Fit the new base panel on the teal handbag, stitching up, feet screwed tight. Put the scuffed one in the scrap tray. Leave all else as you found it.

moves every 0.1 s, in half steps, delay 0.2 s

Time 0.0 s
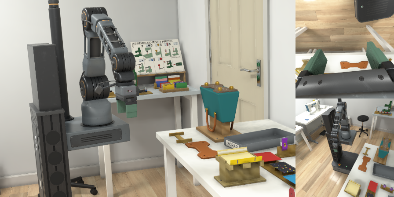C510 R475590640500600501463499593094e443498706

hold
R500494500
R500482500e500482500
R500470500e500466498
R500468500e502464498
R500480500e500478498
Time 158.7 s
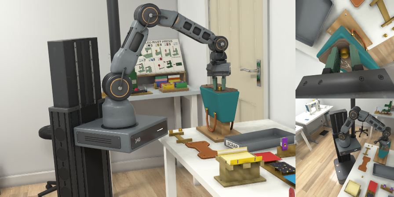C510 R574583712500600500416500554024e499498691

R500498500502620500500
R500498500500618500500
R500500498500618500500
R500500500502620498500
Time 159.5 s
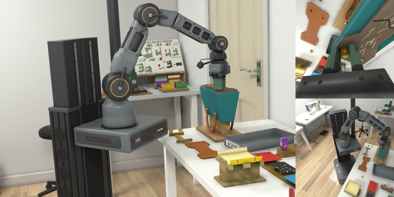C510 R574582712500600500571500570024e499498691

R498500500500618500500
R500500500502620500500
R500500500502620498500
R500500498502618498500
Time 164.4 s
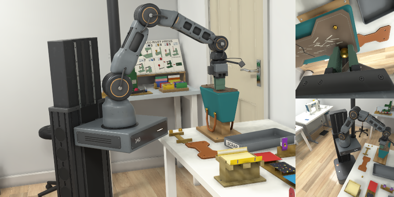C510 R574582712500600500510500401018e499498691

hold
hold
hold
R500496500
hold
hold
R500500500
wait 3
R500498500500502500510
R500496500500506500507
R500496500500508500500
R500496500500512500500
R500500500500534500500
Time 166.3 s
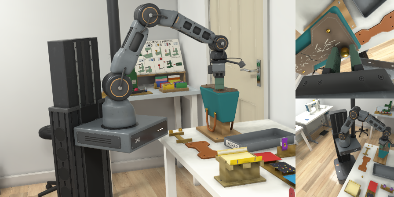C510 R574582712500600500474500404025e499498691

R500500498500618500500
R500500498502620498500
R500500500502620498500
R500500500502618500500
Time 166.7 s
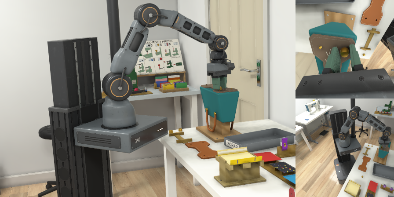C510 R574582712500600500405500469025e498498691

R500500500502618500500
R500500500500620500500
R500500500500620500500
R500500500502618500500
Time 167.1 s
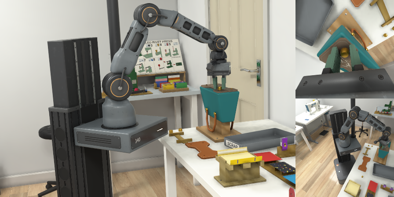C510 R574582712500600500416500555025e498498691

R500500500502618500500
R500500500502620500500
R500500500502620500500
R500500500500620500500
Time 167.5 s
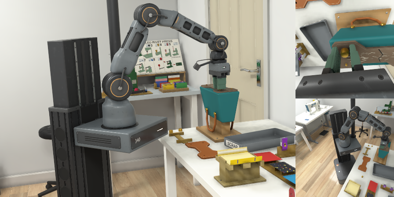C510 R574582712500600500479500598025e499498691

R500500500500618500500
R500500500502618498500
R500500498502618498500
R498498498502620500500
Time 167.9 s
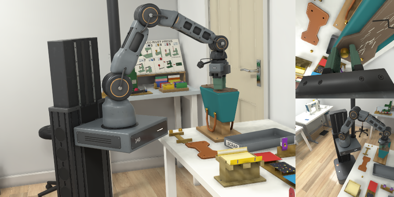C510 R574582712500600500571500570025e499498691

R500500500502618500500
R500500500500618500500
R500500500500618500500
R500500500502620500500
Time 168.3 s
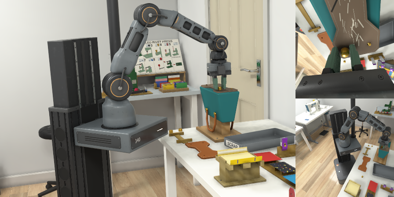C510 R574582712500600500599500488025e499498691

R500500500502616498500
R500500500500600498500
R500500500500576500500
R500500500500542500500
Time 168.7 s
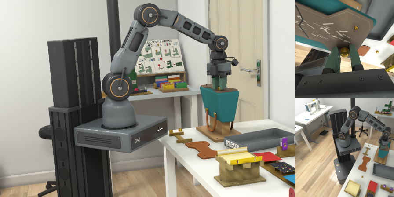C510 R574582712500600500558500418025e498498691

hold
R500498500500502500500
hold
R500500500500500500475
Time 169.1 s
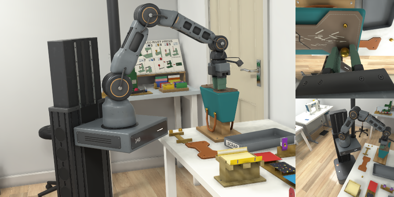C510 R574582712500600500541499409025e499498691

R500502500500496500500
R500502500500494500500
R500502498500494500500
R500502500500488500500
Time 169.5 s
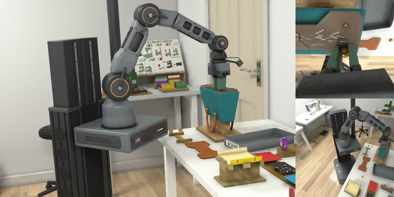C510 R574582712500600500543500410018e499498691

R500502500500466500500
R500502500500438500500
R500502500500410502500
R500502500500390502500
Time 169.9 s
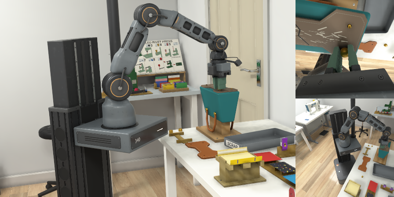C510 R574582712500600500565500424017e499498691

R500502500498382500500
R500502500498382500500
R498502500498382500500
R498502500498380500500
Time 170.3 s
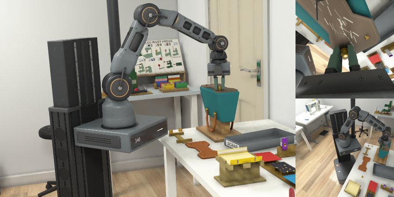C510 R574582712500600500600500498017e499498691

R498502500498380500500
R498502500498380500500
R498502500496382500500
R498502500496382500500
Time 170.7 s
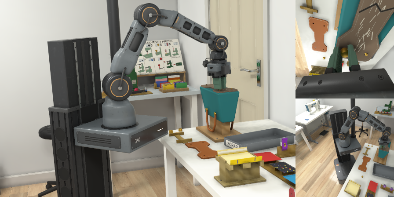C510 R574582712500600501564499577017e498498691

R498502500498380500500
R498502498498380502500
R498502498496382500500
R498502498496382500500
